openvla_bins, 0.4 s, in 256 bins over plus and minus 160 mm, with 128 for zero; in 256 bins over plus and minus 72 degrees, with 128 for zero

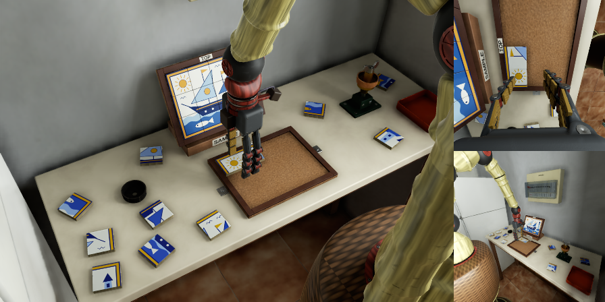R 34 18 1074, 1 70 72, 52 61 -60, 68. Camera 1663, 0 -70 -72

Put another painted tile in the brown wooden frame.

94 190 74 128 123 123 131
